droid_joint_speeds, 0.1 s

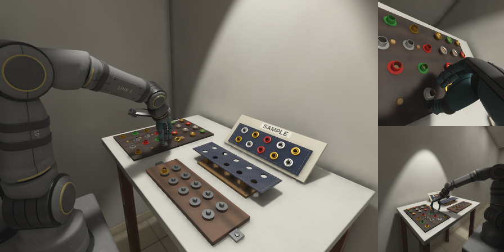R joints -59 -4 -43 118 22 33 -40, 437 158 27, 0 0 -100, 77 64 0, 34, tips 13 16 105, 18 62 106, 4 63 105. Torso joints 380. Base. Camera 106 -458 359, 54 75 -38, 81 -58 0

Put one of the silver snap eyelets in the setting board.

[-0.01, 0.10, -0.02, 0.02, 0.18, -0.07, -0.15, 0.85, 0.000, 0.037, 0.001, 0.000, -0.043, 0.001, 0.000, -0.037, 0.001, 0.000, 0.000, 0.000, 0.00]
